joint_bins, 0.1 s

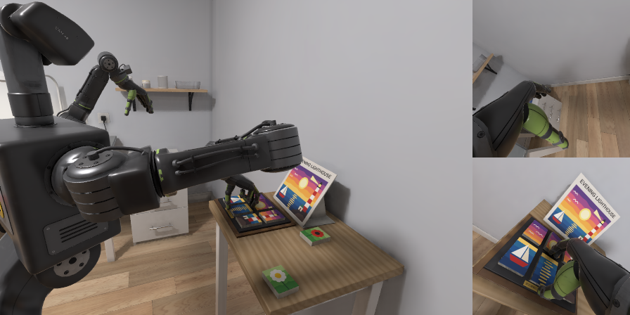R joints 103 39 -114 115 57 -86 114, 489 -193 38, 1 -1 -100, 83 -56 1, 72, tips 15 4 124, 24 91 126, 6 92 126, -10 43 56, -22 41 51. L joints 80 52 -26 99 65 -115 26, 476 350 306, 0 0 -100, -100 0 0, 96, tips 15 12 123, 21 -106 124, 4 -106 125, -13 -107 122, -28 -104 102. Torso joints 296. Base. Camera -131 -610 447, 78 55 -30, 59 -81 3

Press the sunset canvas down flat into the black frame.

132 129 132 130 133 124 125 199 128 125 128 128 130 128 128 130 128 128 127 130 128 128 129 128 128 128 128 128 128 128 255 128 128 128 128 128 128 128 128 128 128 128 128 128 128 128 128 128 128 128
